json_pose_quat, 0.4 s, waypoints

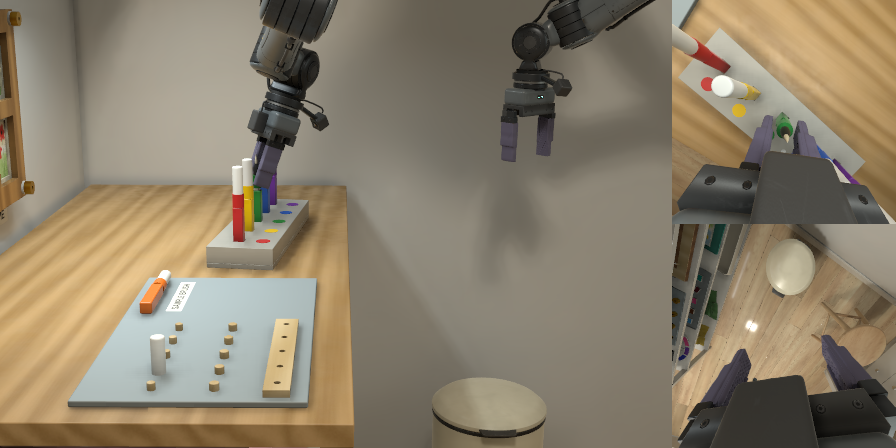R 80 -250 139, 0 0 -100, -17 -99 0, 94. L 376 178 113, 15 31 -94, 90 -43 0, 30. Base. Camera -761 1309 437, 63 -74 -25, -76 -65 0
{"right": {"position": [0.080, -0.250, 0.139], "rotation": [0.002, -0.996, 0.086, -0.001], "gripper": 0.094}, "left": {"position": [0.376, 0.178, 0.113], "rotation": [0.096, -0.833, -0.525, -0.148], "gripper": 0.030}, "base": [0.000, 0.000, 0.000]}

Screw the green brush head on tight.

{"left": {"position": [0.379, 0.182, 0.112], "rotation": [0.010, -0.800, -0.600, -0.008]}}
